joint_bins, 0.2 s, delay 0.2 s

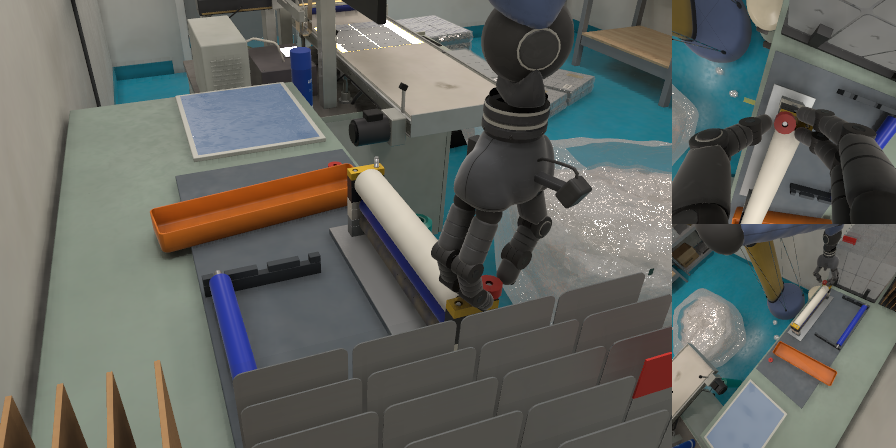R joints 91 56 -108 120 -75 -8 146, 615 -328 1030, 0 0 -100, 99 11 0, 31, tips 0 -27 177, 15 26 178, -15 26 178. Torso joints 907. Base. Camera 1008 55 1442, -39 -74 -54, -88 47 -2

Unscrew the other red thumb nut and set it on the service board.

128 129 128 128 129 129 121 26 128 130 128 128 126 128 128 126 128 128 128 128 128
